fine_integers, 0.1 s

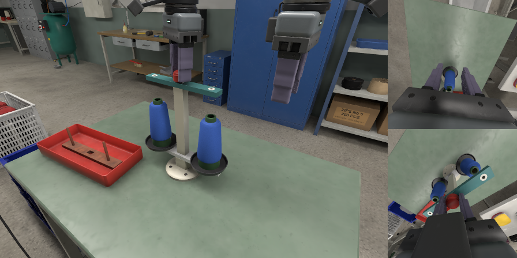R 519 16 1031, 3 -2 -100, 61 79 0, 33. L 545 244 1037, 0 0 -100, 99 -16 0, 46. Base. Camera 929 255 1171, -76 -38 -52, -45 90 -1
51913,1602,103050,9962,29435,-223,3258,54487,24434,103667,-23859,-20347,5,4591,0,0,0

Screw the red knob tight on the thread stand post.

51880,1639,102950,11901,28721,-248,5,54471,24423,103667,-23859,-20348,8,4591,-24,15,4
